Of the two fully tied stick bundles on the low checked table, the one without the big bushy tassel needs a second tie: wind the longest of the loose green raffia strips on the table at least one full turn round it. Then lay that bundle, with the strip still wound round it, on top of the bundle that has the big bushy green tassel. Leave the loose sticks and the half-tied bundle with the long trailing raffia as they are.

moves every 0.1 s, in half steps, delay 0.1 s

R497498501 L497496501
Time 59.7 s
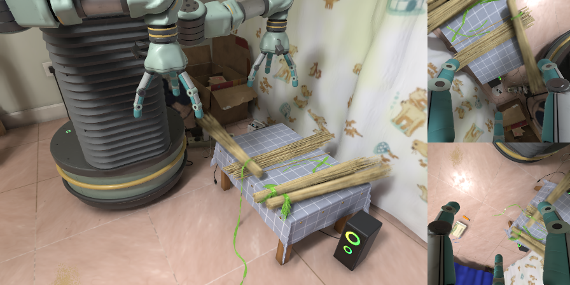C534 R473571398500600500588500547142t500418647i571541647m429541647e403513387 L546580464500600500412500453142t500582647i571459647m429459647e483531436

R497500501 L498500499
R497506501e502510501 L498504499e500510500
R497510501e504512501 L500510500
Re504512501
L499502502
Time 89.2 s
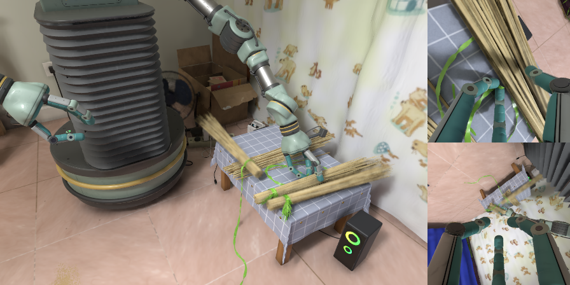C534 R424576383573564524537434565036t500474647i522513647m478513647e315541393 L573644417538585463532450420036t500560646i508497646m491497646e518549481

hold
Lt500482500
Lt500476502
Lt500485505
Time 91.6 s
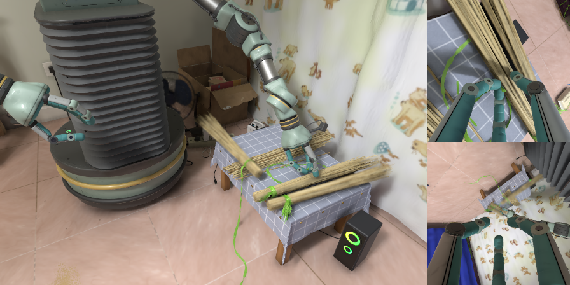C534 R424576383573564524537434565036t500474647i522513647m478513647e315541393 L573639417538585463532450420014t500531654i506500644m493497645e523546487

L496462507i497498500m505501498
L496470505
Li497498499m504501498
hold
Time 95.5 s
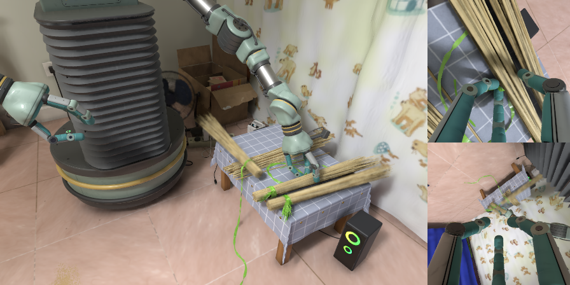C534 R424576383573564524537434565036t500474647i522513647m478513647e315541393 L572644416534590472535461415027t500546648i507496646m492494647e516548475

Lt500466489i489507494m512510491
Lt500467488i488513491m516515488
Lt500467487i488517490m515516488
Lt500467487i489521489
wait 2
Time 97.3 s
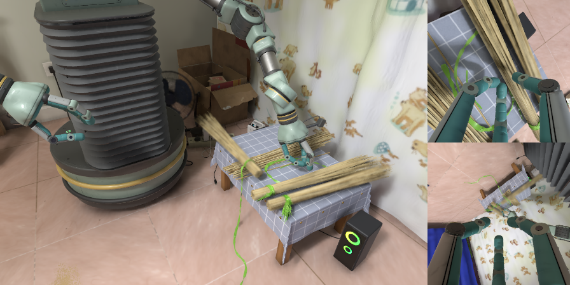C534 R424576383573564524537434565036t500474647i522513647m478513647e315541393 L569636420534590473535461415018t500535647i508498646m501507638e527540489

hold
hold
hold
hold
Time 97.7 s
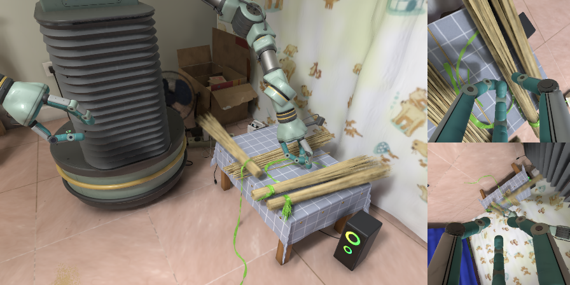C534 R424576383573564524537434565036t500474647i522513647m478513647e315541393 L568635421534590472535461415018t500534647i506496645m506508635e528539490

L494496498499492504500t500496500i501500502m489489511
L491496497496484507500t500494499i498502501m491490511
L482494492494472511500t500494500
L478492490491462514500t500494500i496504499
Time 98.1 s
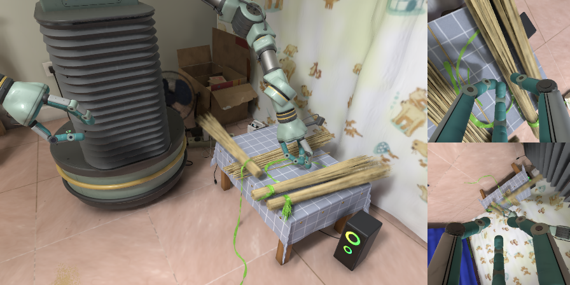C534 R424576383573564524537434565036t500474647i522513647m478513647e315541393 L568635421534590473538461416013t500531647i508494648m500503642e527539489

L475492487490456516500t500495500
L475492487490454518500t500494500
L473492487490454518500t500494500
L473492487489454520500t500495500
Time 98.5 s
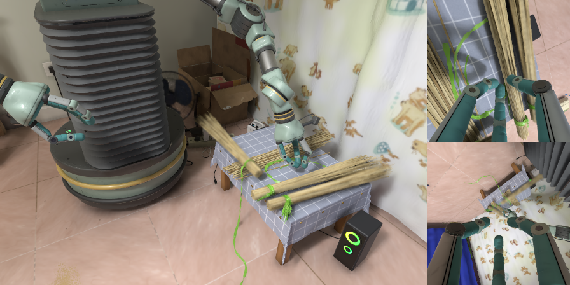C534 R424576383573564524537434565036t500474647i522513647m478513647e315541393 L564634419532592476559461429009t500524647i507495648m495500646e527540488

L472492489489454520500t500494500
L475494487489454520500t500494500
L475494487490454518500t500495500
L475492487492454518500t500494500
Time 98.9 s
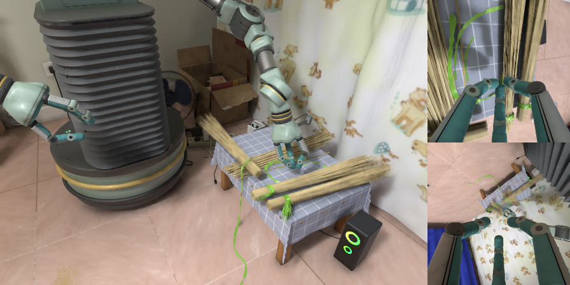C534 R424576383573564524537434565036t500474647i522513647m478513647e315541393 L560634417528593478578465449004t500517647i507495648m495500646e526541487

L474492489492454518500t500495500
L474492489490454518500t500494500
L474492489490454518500t500494500
L475492487490456518500t500493499
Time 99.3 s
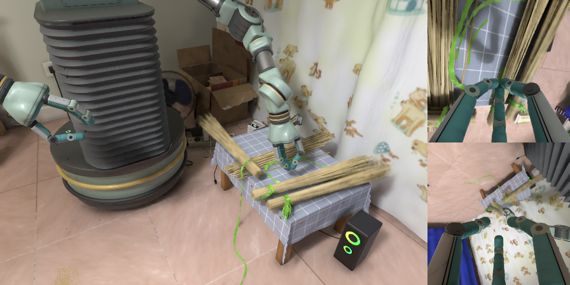C534 R424576383573564524537434565036t500474647i522513647m478513647e315541393 L556633415524595480592471472001t500511647i507496648m495499647e525542486

L478494490492462516500t500497498i494504497m504501498
L482494492494470513500t500495497i492505496m507503497
hold
Li492504496
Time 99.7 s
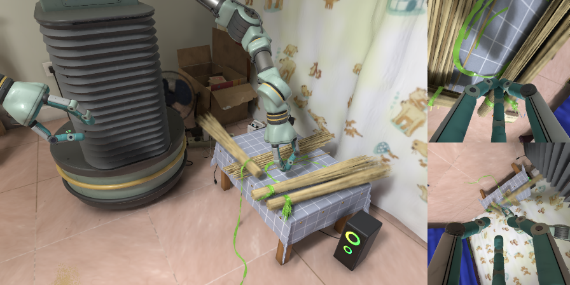C534 R424576383573564524537434565036t500474647i522513647m478513647e315541393 L552633413519596480598479495000t500509647i507497648m494497647e524542485

hold
hold
Li493504496m506503497
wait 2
L502498501m505503497
hold
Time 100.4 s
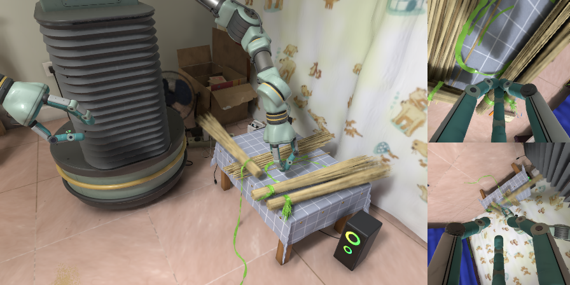C534 R424576383573564524537434565036t500474647i522513647m478513647e315541393 L552632413519596480598480498000t500509647i507497648m495497648e524543485

hold
Li494504496
hold
Lt500496498
L497498501m505503497
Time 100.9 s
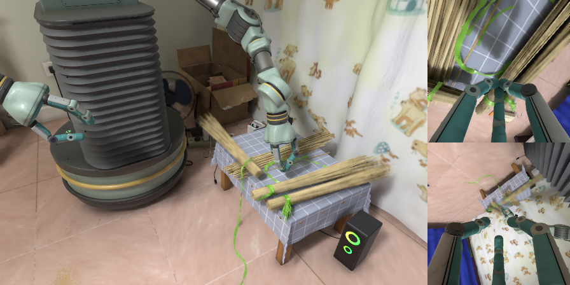C534 R424576383573564524537434565036t500474647i522513647m478513647e315541393 L552632413519596480598480498000t500509647i507497648m495498647e524543485

L497506501
L496518499m504503497
L494532498501500503500i494503496
L493542496
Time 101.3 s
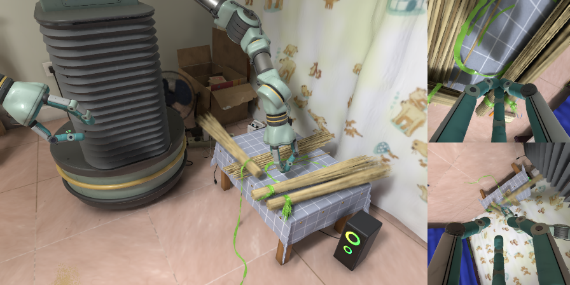C534 R424576383573564524537434565036t500474647i522513647m478513647e315541393 L552634413519596480598480498000t500509647i507497648m494498647e523543484

L493544496
L497540497i495503497
L498530499
L498522499
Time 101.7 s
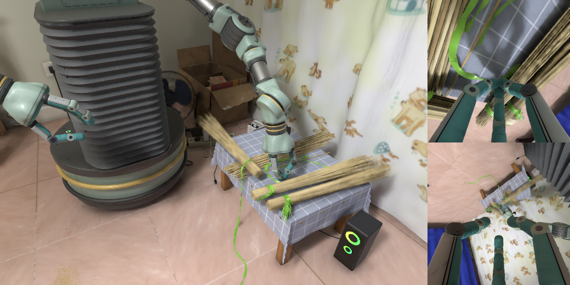C534 R424576383573564524537434565036t500474647i522513647m478513647e315541393 L551641412518596481598482498000t500509647i507497647m494498647e519547480

hold
hold
L499498502
hold
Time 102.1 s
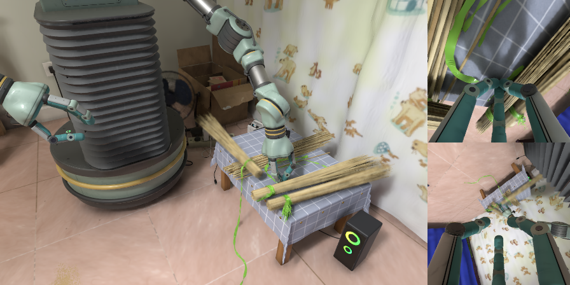C534 R424576383573564524537434565036t500474647i522513647m478513647e315541393 L551644412518596481598482498000t500509647i507497647m494498647e516549478

Lt500497498
Lm504502497
hold
L499498502i495503497
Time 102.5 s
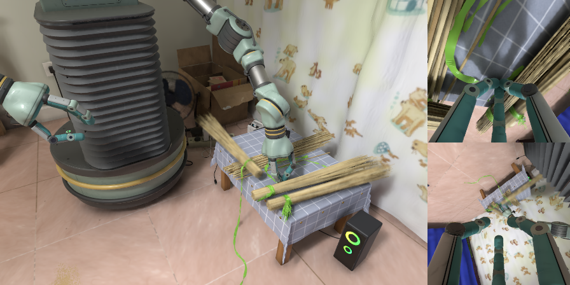C534 R424576383573564524537434565036t500474647i522513647m478513647e315541393 L551644412518596481598481498000t500509647i507497647m494498647e516549478

L499500502
L500502500m503502498
L498500499i496503497
Lt500491495i488507492m511507493
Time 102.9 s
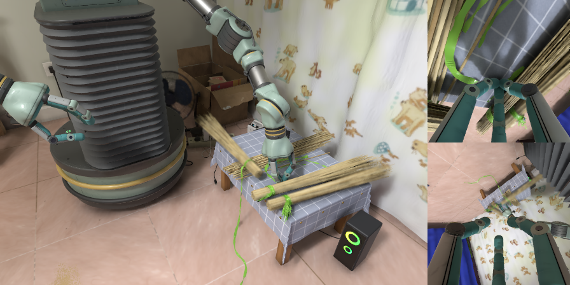C534 R424576383573564524537434565036t500474647i522513647m478513647e315541393 L551644412518596481598482498000t500509647i507497647m494498646e516549477

L499496502502500501500t500479487i473515478m526515479
L497498509506506502500t500469477i463521462m537521463
L496498520511512506500t500469476i462521460m537521461
L494500525515518507500
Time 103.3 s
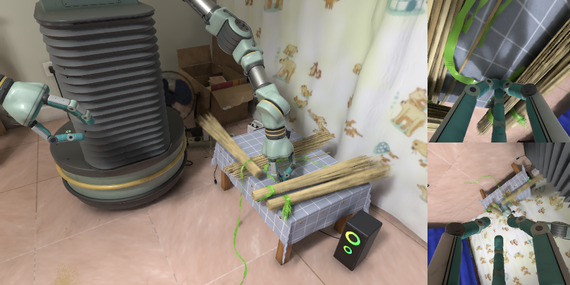C534 R424576383573564524537434565036t500474647i522513647m478513647e315541393 L551645412517597482598482497000t500507646i505499646m496499646e515549477

L492500529516520508500t500470477
L492500529517526506500i462521461m537521462
L492500529517532506500
L495502528515540505500i461521461m538521462
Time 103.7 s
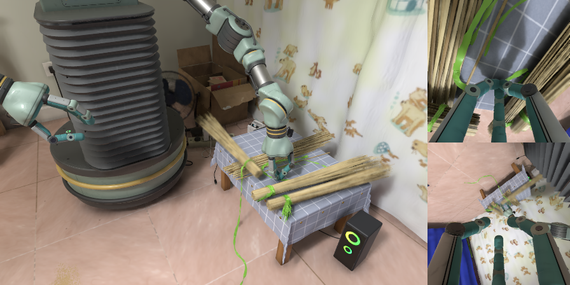C534 R424576383573564524537434565036t500474647i522513647m478513647e315541393 L550645416512599489598486483000t500507645i505499646m496499646e516548476

L496502526513544504500t500469477m538521461
L496502524511546504500i461521460
L496502524511546504500
L496502524509546503500
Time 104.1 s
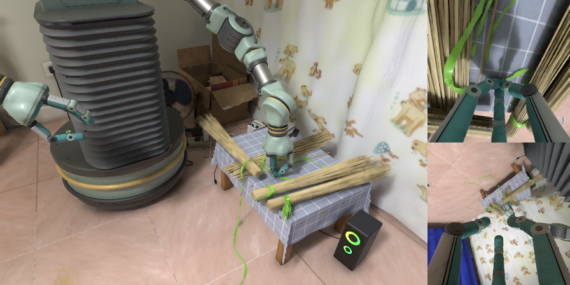C534 R424576383573564524537433565036t500474647i522513647m478513647e315541393 L549645420507599493591491460000t500507646i505499647m496499646e516547475

L496502524509544503500
L497502520508532503500
hold
hold
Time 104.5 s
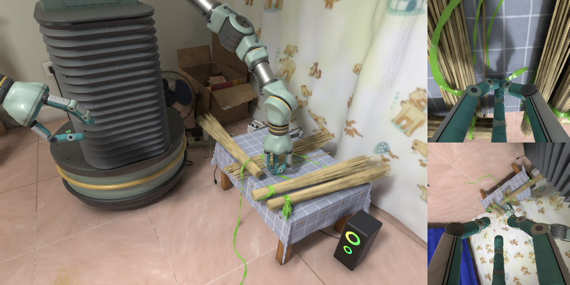C534 R424576383573564524537433565036t500474647i522513647m478513647e315541393 L549645423505600496581494441000t500507646i505499647m496499646e517546476

hold
hold
hold
hold
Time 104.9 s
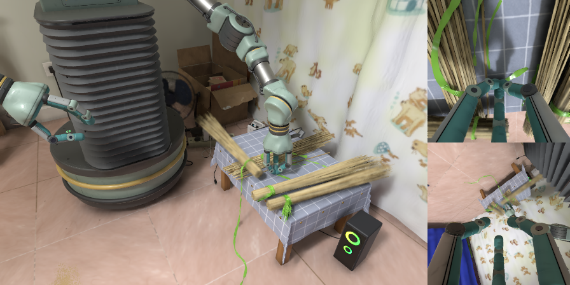C534 R424576383573564524537433565036t500474647i522513647m478513647e315541393 L549645423504600497580495440000t500507646i505499647m496499646e517546475

L499502504500512500500
L501502504503526499500
L501500504503538499500
L501500504503544499500
L503502505503546499500
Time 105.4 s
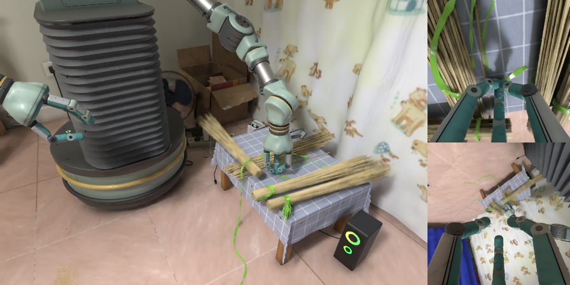C534 R424576383573564524537433565036t500474647i522513647m478513647e315541393 L549645423505600497573495432000t500507645i505499647m496499646e517546475

L503500503503548499500
L503500503503548499500
L503500503501548498500
L501500503500548500500
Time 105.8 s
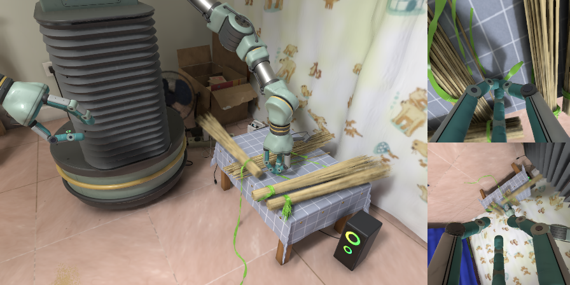C534 R424576383573564524537433565036t500474647i522513647m478513647e315541393 L550644423504600497553495416000t500507645i505499647m496498646e517546474

L504500501501548498500
L502500501503548499500
L502500501503548499500
L500500500501548498500
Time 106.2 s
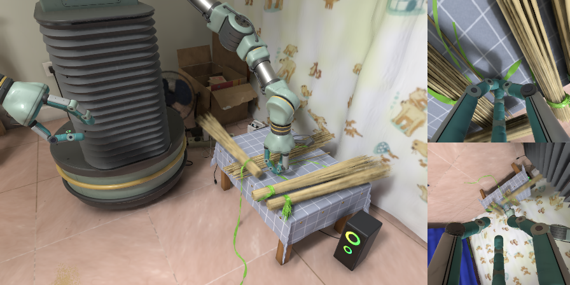C534 R424576383573564524537434565036t500474647i522513647m478513647e315541393 L551644423504600497530496405000t500507645i505499647m496498646e517546474

L500500500501548498500
L500500500501548498500
L500500500501548496500
L500500500501548496500
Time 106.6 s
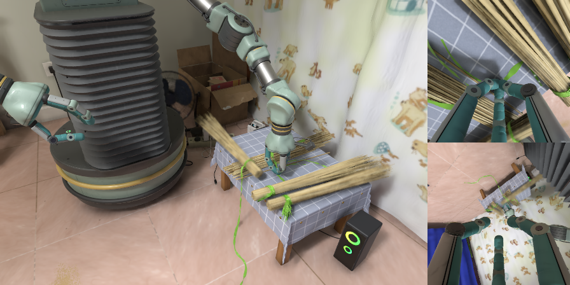C534 R424576383573564524537434565036t500474647i522513647m478513647e315541393 L551644423504600496504496400000t500507645i505498647m496498646e516546473

L500500500501548496500i461521459
L500500500501548498500
L500500500501548498500
L497500501501536498500
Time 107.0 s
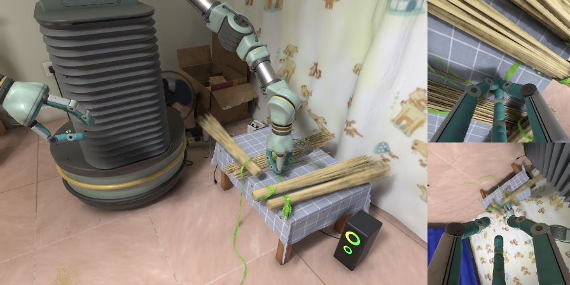C534 R424576383573564524537434565036t500474647i522513647m478513647e315541393 L551644423505600496478497402000t500507645i505498647m496498646e516545473

hold
hold
hold
hold
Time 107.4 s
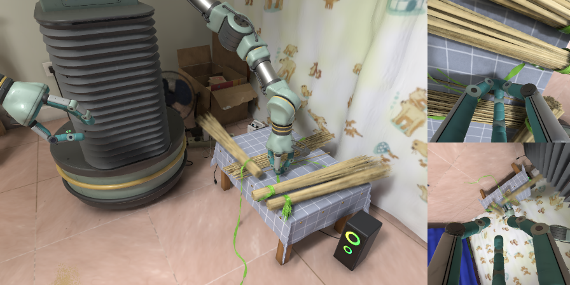C534 R424576383573564524537434565036t500474647i522513647m478513647e315541393 L552644422505600496463498407000t500507645i505498647m496498646e516545473

L497500501498506499500
L499500502499520497500
L500500500499534497500
L501502498499544496500
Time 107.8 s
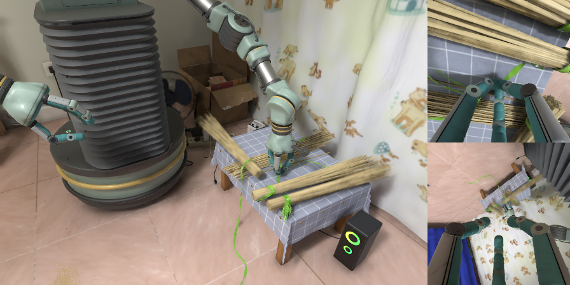C534 R424576383573564524537434565036t500474647i522513647m478513647e315541393 L552644422505600495460497408000t500507645i505498647m496498646e517545473

L501500498499546496500
L501500498499548496500
L503500499499548496500
L503500497499548496500
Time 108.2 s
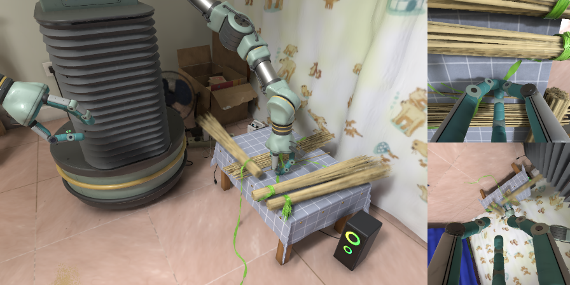C534 R424576383573564524537434565036t500474647i522513647m478513647e315541393 L552644422506600494440498420000t500507645i505498647m496498646e517545474

L503500497500548494500
L501500496500548494500
L499498496500550494500
L499498496502550494500
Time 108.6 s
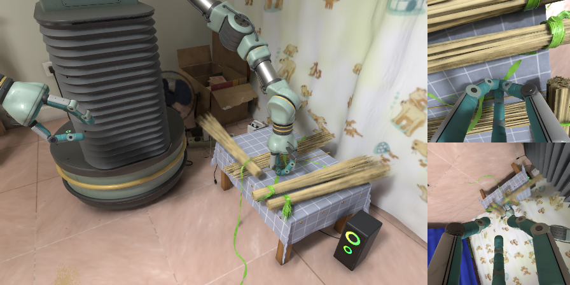C534 R424576383573564524537434565036t500474647i522513647m478513647e315541393 L553644421506599492421500439000t500507645i505498647m496498646e517545474

L497500495502548494500
L496500492502548494500
L496498492500548494500
L494498492500548494500
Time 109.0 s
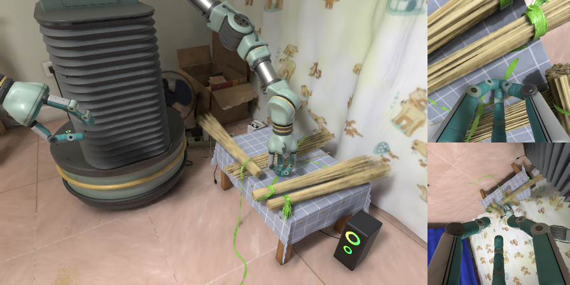C534 R424576383573564524537433565036t500474647i522513647m478513647e315541393 L553644420507599491408503462000t500507645i505498647m496498646e517545473

L494498492500548494500
L494500492502548494500
L494500492502544494500
L496500494501530496500
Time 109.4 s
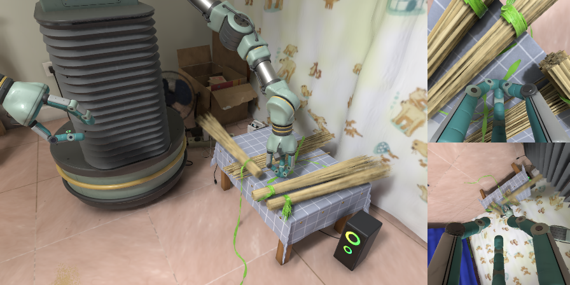C534 R424576383573564524537434565036t500474647i522513647m478513647e315541393 L553644419508599490401506487000t500507645i505498647m496498646e517545473

hold
hold
hold
hold
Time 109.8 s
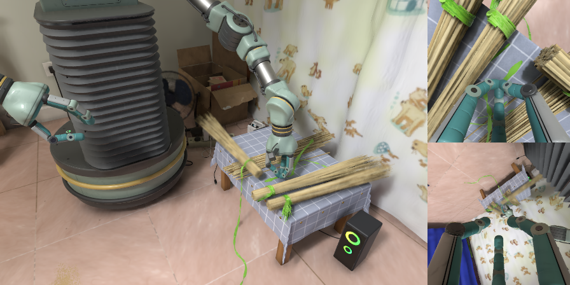C534 R424576383573564524537434565036t500474647i522513647m478513647e315541393 L553644418508599490400508500000t500507645i505498647m496498646e516545472

hold
hold
L497498501
L499490502498494499500
